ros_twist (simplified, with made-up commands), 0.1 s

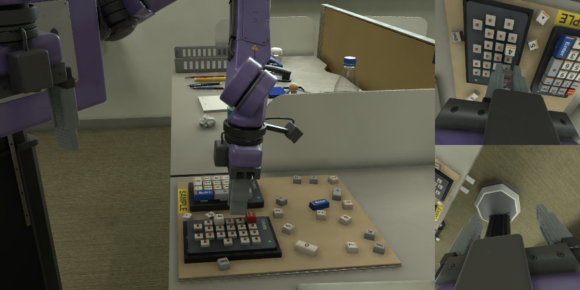R 386 -174 271, 0 0 -100, 0 -100 0, 94. L 448 153 64, -6 -5 -100, -64 77 0, 17. Base. Camera 794 -404 466, -52 75 -40, 82 57 -1

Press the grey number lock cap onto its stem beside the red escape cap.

right_twist: {linear: {x: 0.000, y: 0.000, z: 0.000}, angular: {x: 0.00, y: 0.00, z: 0.00}}
right_gripper: {position: 0.094}
left_twist: {linear: {x: -0.001, y: -0.003, z: -0.042}, angular: {x: 0.01, y: 0.01, z: 0.10}}
left_gripper: {position: 0.015}
cmd_vel: {linear: {x: 0.000, y: 0.000}, angular: {z: 0.00}}
